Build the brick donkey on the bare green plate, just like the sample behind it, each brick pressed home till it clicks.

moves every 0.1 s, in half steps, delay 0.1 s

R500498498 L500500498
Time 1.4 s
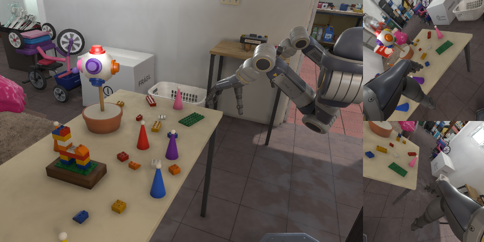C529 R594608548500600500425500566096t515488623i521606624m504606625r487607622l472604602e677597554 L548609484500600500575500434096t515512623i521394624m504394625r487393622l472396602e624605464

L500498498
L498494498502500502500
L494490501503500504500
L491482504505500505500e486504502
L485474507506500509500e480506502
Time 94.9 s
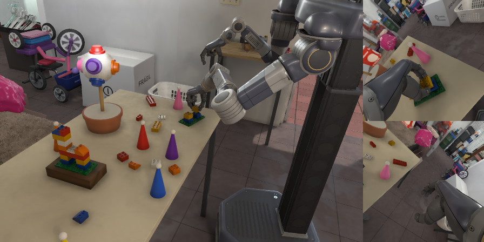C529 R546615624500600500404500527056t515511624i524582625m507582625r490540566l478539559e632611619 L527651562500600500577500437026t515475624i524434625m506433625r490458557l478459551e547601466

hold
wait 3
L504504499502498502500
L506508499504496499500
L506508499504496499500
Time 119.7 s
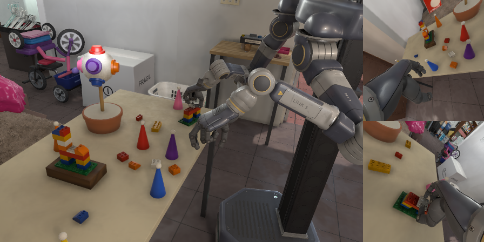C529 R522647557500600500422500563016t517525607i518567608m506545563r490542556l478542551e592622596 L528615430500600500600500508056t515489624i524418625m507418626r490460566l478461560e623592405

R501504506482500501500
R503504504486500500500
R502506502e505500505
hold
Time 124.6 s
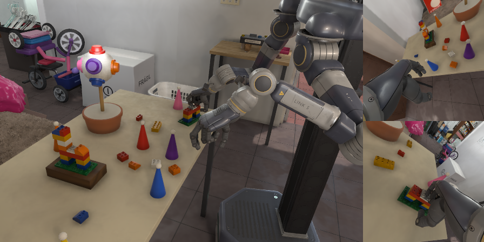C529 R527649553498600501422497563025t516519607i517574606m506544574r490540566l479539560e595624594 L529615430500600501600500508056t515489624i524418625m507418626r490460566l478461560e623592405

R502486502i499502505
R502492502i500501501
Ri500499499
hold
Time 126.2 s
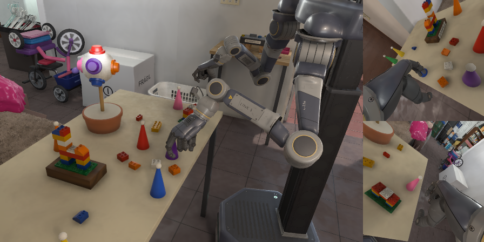C529 R536627585500600499412500547025t516519607i516575608m506544574r490540566l479539560e613620608 L507640454500600500584500554056t515489624i524418625m507418626r490460566l478461560e588608418

R527472595502486500500 L480546524498482500500
R527472593502486500500 L490538512500490502500
R528472590500484500500 L496526503
R528474586500486500500 L502518500
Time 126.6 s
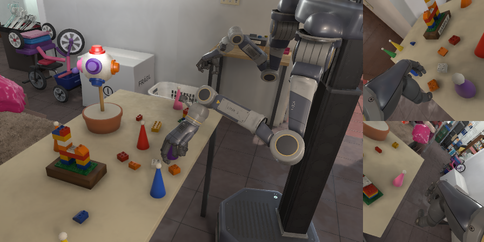C529 R542620605500600500407500536025t516519607i516575608m506544574r490540566l479539560e626616613 L504649457500600500579500561056t515489624i524418625m507418626r490460566l478461560e585611423

R525476581500488500500e539474524 L502510500
R518480568500488500500
R516484554500490500500e514490508 L502502500
R513488538e502502498
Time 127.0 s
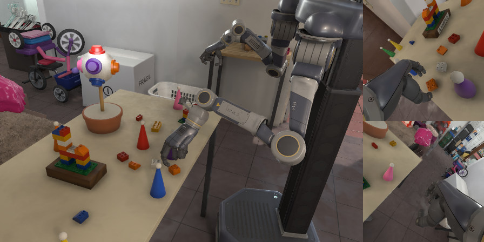C529 R546616621500600500404500528025t516519607i516575608m506544574r490540566l479539560e632612617 L504651457500600500579501561056t515489624i524418625m507418626r490460566l478461560e586612424

R509492525500498500500e495504497
R504496511
hold
R502498500
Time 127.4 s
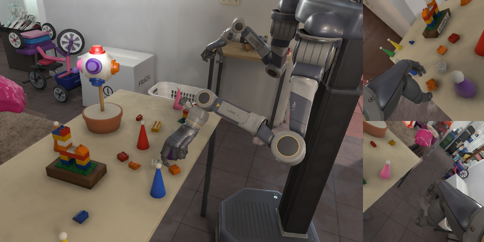C529 R547615625500600500404500527025t516519607i516575608m506544574r490540566l479539560e632613617 L504651457500600500579500561056t515489624i524418625m507418626r490460566l478461560e586612424

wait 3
R502500498
L502500500
R502500498
hold
hold
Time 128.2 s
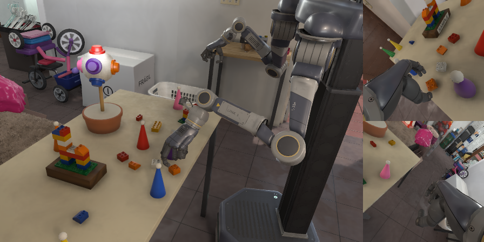C529 R547615624500600500404500527025t516519607i516575608m506544574r490540566l479539560e632613616 L504651457500600500579501561056t515489624i524418625m507418626r490460566l478461560e586612424

hold
L502520500t500495500i500505500m500506500
L502538500
L502540500t500495500i500505500m500506500
L500532498500498500500t500496500i500505500m500506500e502502502
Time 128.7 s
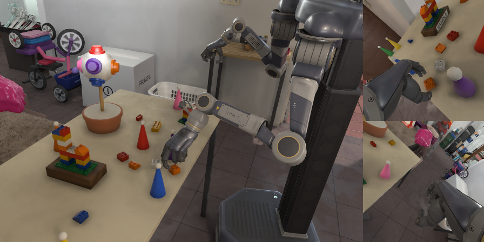C529 R547615624500600500404500527025t516519607i516575608m506544574r490540566l479539560e632613616 L504656457500600500579500561047t515485624i524422625m507423626r490460566l478461560e588613425

L500520500t500496500i500505500m500506500
L502508500t500496500i500505500m500506500
Lt500496500i500505500m500506500
L502500498t500496500i500505500m500506500
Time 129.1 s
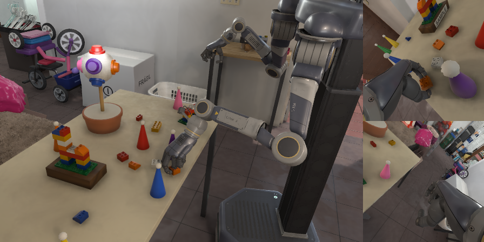C529 R547615624500600500404500527025t516519607i516575608m506544574r490540566l479539560e632613616 L504660457500600500579500562037t515481624i524428625m507430626r490460566l478461560e588613425

Lt500496500i500505500m500506500
Lt500496500i500505500m500506500
Lt500501500i500505500m500501499
Li500505500
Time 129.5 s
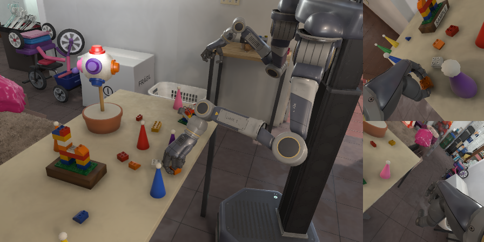C529 R547615624500600500404500527025t516519607i516575608m506544574r490540566l479539560e632613616 L504660457500600500579500562029t515479625i524434626m507435626r490460566l478461560e588613425

Lt500494499i500502499m500504498
Lt501483497i499504499m499508498r500500498l501499498
Lt502476494i498507497m499511496r500500497
Lt502476494i498509497m499512496l501499497
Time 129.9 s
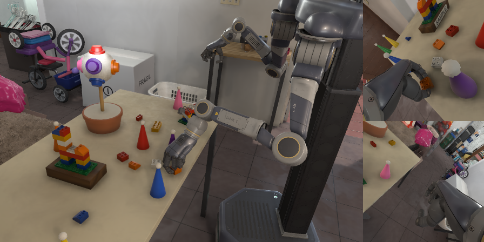C529 R547615624500600500404500527025t516519607i516575608m506544574r490540566l479539560e632613616 L504660457500600500579500562027t515478624i524435625m506436625r490460565l479461559e588613425

L502498500i499511497m500513495r500500497l501500497
L502486500r500500497l501500498
L503474504500502500500i499510497l500500498
L513460514500508500500r500500497l500500498
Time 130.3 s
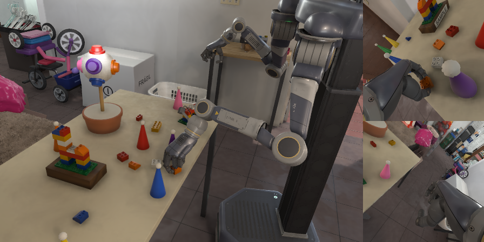C529 R547615624500600500404500527025t516519607i516575608m506544574r490540566l479539560e632613616 L504658457500600499579500561026t515477624i524435625m507436626r490460561l479460555e587613425

L526452530500514500500
L541454548500524500500r500499497l500499498e504494489
L552462564500532500500e504494489
L557470571500534500500e505496493
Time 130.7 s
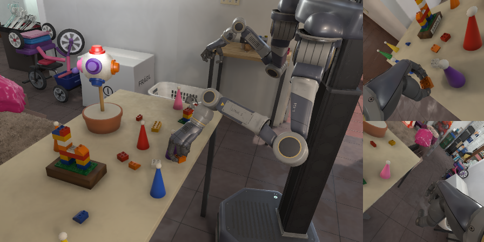C529 R547615624500600500404500527025t516519607i516575608m506544574r490540566l479539560e632613617 L510649466500600499587501550026t515477624i524435625m507436625r490459558l478460553e588612423

L558476575500534500500r500499498l500499498e500498498
L556482577502536498500e492498501
L555484580502536498500e485500507
L547484583500534500500r500498499e475504517
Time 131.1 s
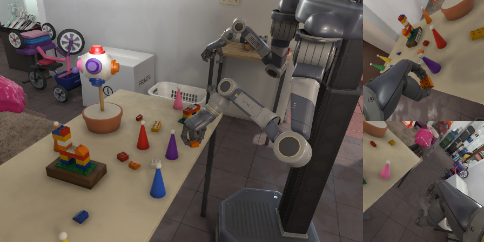C529 R547615624500600500404500527025t516519607i516575608m506544574r490540566l479539560e632613617 L523644482500600500597500525026t515477624i524435625m507436625r490458556l478459551e587612423

L538482587500534500500e464508527
L526482591502536500500e454510539
L517482593502536500500e449510546
L504484593500534500500e442504553
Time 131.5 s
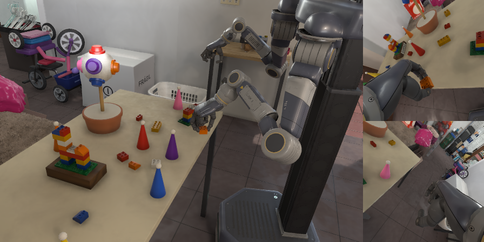C529 R547615624500600500404500527025t516519607i516575608m506544574r490540566l479539560e632613617 L530640502500600500600500498026t515477624i524436625m507436625r490457556l478459551e577614431

L492484593500534500500e437496554
L480484591502534500500e434486552
L473482590502536500500e432476549
L467484589502536502500e433470548
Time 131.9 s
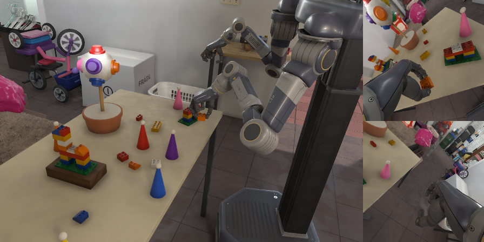C529 R547615624500600500404500527025t516519607i516575608m506544574r490540566l479539560e632613617 L527636526501600499595499468026t515477624i524436625m507436625r490456556l478459551e562611443

L465488586502534502500e439466547
L466492581502532502500
L467498575502530502500
L472508560502526500500
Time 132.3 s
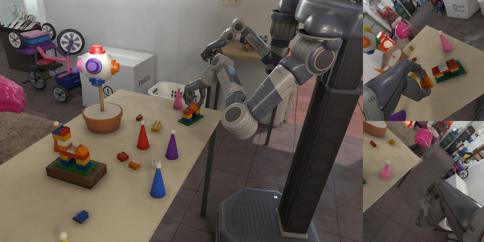C529 R547615624500600500404500527025t516519607i516575608m506544574r490540566l479539560e632613617 L520635542500600499585500448026t515477624i524436625m507436625r490456556l478459551e550604454

L479516542502520500500
L490522522502510502500
L497524505
L500518498
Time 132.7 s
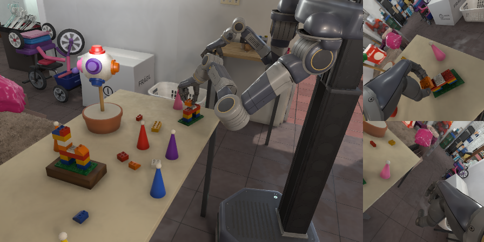C529 R547615624500600500404500527025t516519607i516575608m506544574r490540566l479539560e632613617 L517639551500600500578500438026t515477624i524436625m507436625r490456556l478459551e549603458

L499510496
L502506498500500500500
Li499508498
hold
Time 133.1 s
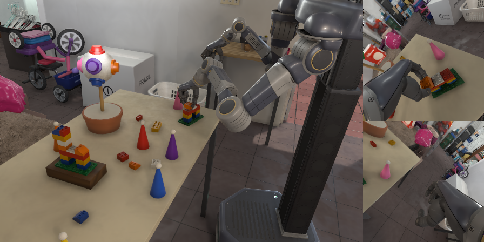C529 R547615624500600500404500527025t516519607i516575608m506544574r490540566l479539560e632613617 L516641551500600500578500438026t515477624i524436625m507436625r490456556l478459551e550604457

hold
Lm498513494
hold
L499498496
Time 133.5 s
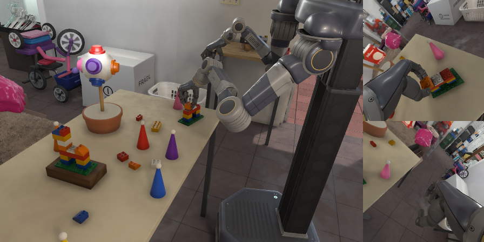C529 R547615624500600500404500527025t516519607i516575608m506544574r490540566l479539560e632613617 L516641551500600500578500438026t515477624i524435625m506437625r490456556l478459551e550604457

hold
hold
hold
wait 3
L500504500500508502500
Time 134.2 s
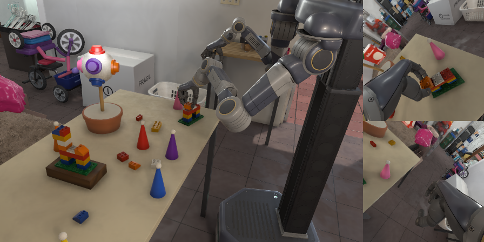C529 R547615624500600500404500527025t516519607i516575608m506544574r490540566l479539560e632613617 L516641551500600500578500438026t515477624i524435625m505437625r490456556l478459551e550604457

L498506502501514504500e495492493
L500506502500512502500
L500506500
L502506500
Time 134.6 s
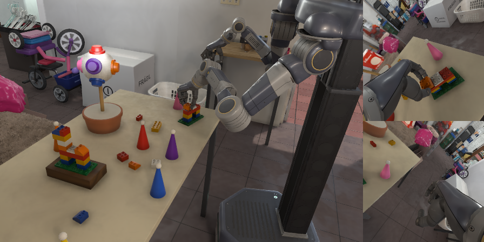C529 R547615624500600500404500527025t516519607i516575608m506544574r490540566l479539560e632613617 L515643551499600500573501432026t515477624i524435625m505437625r490456556l478459551e549603456

L504502501
L504500499
L504500497
L502502498
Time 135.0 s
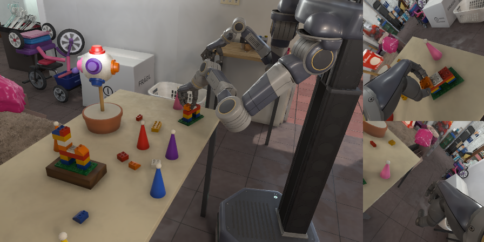C529 R547615624500600500404500527025t516519607i516575608m506544574r490540566l479539560e632613617 L516644552499600500573501432026t515477624i524435625m505437625r490456556l478459551e550603456

L498502500
L500504500
L502510498
L503514495t500477494m500513495
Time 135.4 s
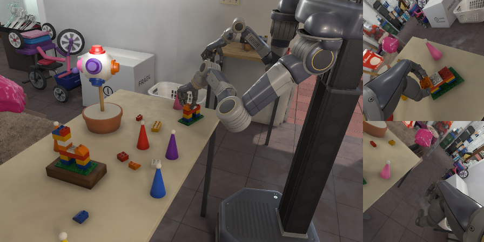C529 R547615624500600500404500527025t516519607i516575608m506544574r490540566l479539560e632613617 L516644552499600500573501432026t515477624i524435625m505437625r490456556l478459551e550603457

L503516495
L501514496
hold
hold
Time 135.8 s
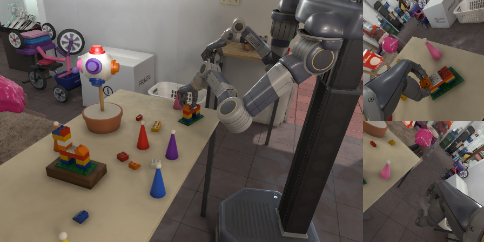C529 R547615624500600500404500527025t516519607i516575608m506544574r490540566l479539560e632613617 L516645552499600501573502432026t515477624i524435625m506437625r490456556l478459551e550604456

L503506495t500483496i499507498m500510496
L503500495t500494499i500502500m500503499
R502498498 L502500498t500501500i500499500m500499500
L502500498t500502500i500498500m500498500
L502498498t500503500i500496500m500497500
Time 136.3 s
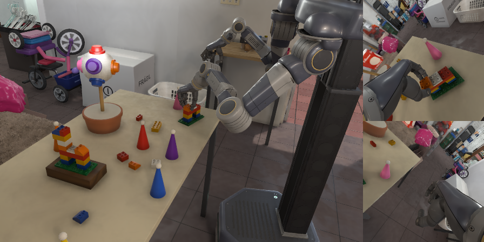C529 R547615624500600500404500527025t516519607i516575608m506544574r490540566l479539560e632613617 L516645552499600500573501432030t515479625i524434625m506435625r490456556l478459551e550604456

L502496498t500504500i500495500m500496500
L502484498t500510500i500487500m500485500r500502504l500501504
L501472494i500487500m500484500l500501503
L492460477t500506500m500488500r500502507l501502506
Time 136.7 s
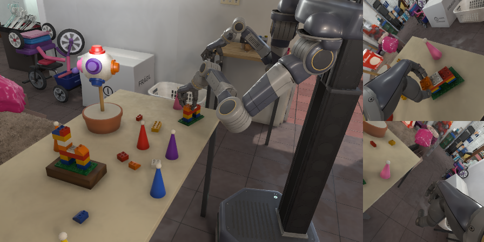C529 R547615624500600500404500527025t516519607i516575608m506544574r490540566l479539560e632613617 L516642551499600500573501432045t515486625i524425626m506426625r490458557l478459553e549603456

L480452457500498500500r500501504l501500503
L468456435500496500500i500498500l500500503e498480454
L457464416500496500500r500500502l500500502e506482440
L453474407500496500500t500499500e515488436
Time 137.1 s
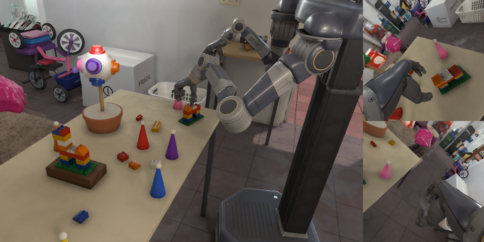C529 R547615624500600500404500527025t516519607i516575608m506544574r490540566l479539560e632613616 L510633541499600500575501434056t515489625i524418626m506418625r490459562l478460557e549600446

L451482405500496500500r500500502e522492439
L450486403500494500500r500500502l501500501e523492445
L450486403500494498500e523490449
L451488405500496498500r500501501e522488453
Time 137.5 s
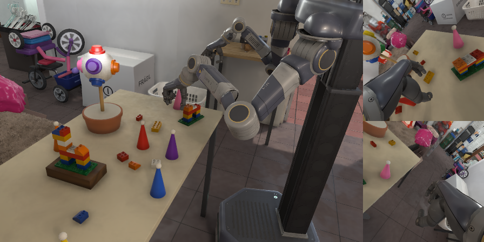C529 R547615624500600500404500527025t516519607i516575608m506544574r490540566l479539560e632613617 L497629517499600500578501437056t515489625i524418626m506418625r490459565l479460559e555598434

L451488405500496500500l500501501e521486458
L452488403500494500500e518486462
L453486405500494500500
L451488405498496500500
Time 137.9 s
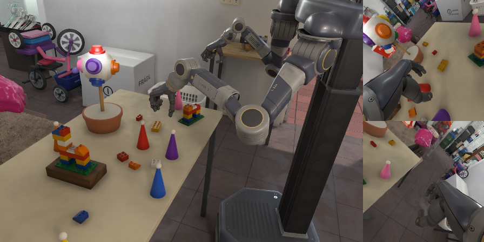C529 R547615624500600500404500527025t516519607i516575608m506544574r490540566l479539560e632613616 L486626496500600500580500440056t515489625i524418626m506418625r490460566l479461560e559595425

L451488405498496500500
L453494405500494500500
L453504407e505484483
L454524411500496500500e502490489
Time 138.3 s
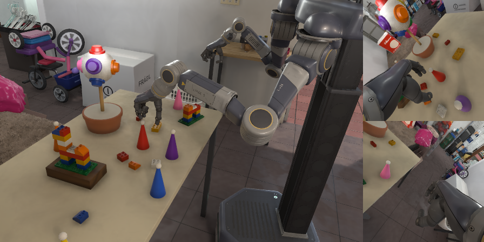C529 R547615624500600500404500527025t516519607i516575608m506544574r490540566l479539560e632613617 L475626475500600500582500442056t515489625i524418626m506418625r490460566l479461560e560592421

L459544420500494500500e502502500
L471566442500494500500e506516509
L481578463e507522515
L493574483498498502500e505524515
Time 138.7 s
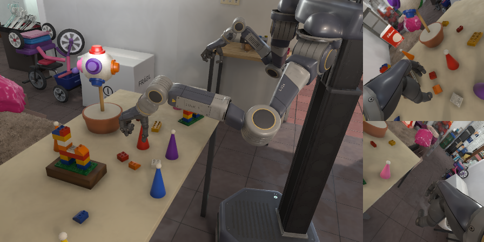C529 R547615624500600500404500527025t516519607i516575608m506544574r490540566l479539560e632613616 L468637462501600500584500445056t515489625i524418626m506418625r490460566l479461560e561594422

L499560496
L502544500
L502530502500500500500
L502518500
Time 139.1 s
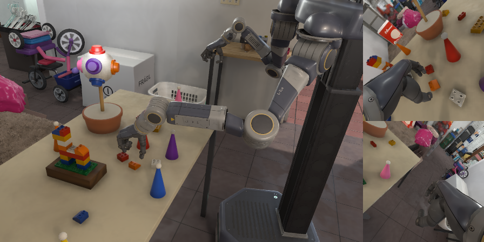C529 R547615624500600500404500527025t516519607i516575608m506544574r490540566l479539560e632613616 L467649461500600500584500446056t515489625i524418626m506418625r490460566l479461560e562598425

L502510500
L502504500
hold
hold
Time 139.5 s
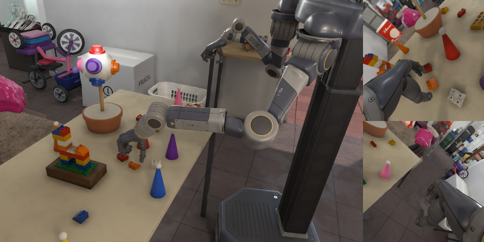C529 R547615624500600500404500527025t516519607i516575608m506544574r490540566l479539560e632613616 L467652461500600500584500446056t515489625i524418626m506418625r490460566l479461560e562599425

hold
hold
L502500502
hold
L502498502
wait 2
